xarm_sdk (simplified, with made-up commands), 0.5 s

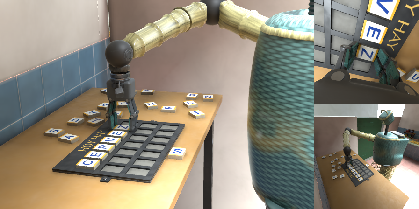R 601 142 28, 0 0 -100, 91 41 0, 58. Base. Camera -321 1038 508, 62 -72 -31, -76 -65 -3
arm.set_servo_cartesian([601.1, 142.4, 27.6, -179.9, 0.0, 114.3])
arm.set_gripper_position(439)
base.move(0.0, 0.0, 0.0)

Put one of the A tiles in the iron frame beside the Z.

arm.set_servo_cartesian([645.4, 132.8, 65.2, -180.1, 0.3, 106.6])
arm.set_gripper_position(393)
